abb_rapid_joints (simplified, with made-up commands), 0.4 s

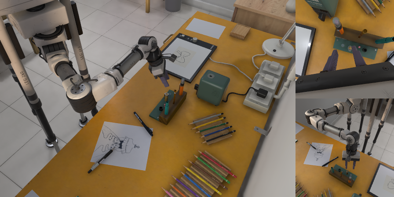R joints 15 94 -83 120 75 -83 -120, 602 361 985, 31 28 -91, 71 -70 2, 40. Torso joints 647. Base. Camera 1197 -262 1825, -50 43 -75, 64 77 1
MoveAbsJ [14.8,94.1,-82.8,119.7,75.3,-82.9,-119.6], v10, fine, tool0;
g_MoveTo 39.5;
Set_torso [646.5];
Set_base [0.0,0.0,0.0];

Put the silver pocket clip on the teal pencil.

MoveAbsJ [15.7,91.3,-86.8,120.9,66.9,-81.0,-111.5], v100, fine, tool0;
